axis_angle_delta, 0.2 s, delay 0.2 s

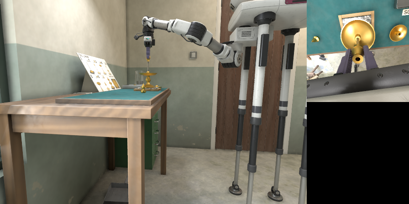R 776 91 1043, 0 0 -100, 18 -98 0, 27. Base. Camera 478 1279 894, 21 -97 -12, -98 -22 0

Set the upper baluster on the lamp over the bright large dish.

position: 0.0 0.0 -4.5; gripper: 1.7
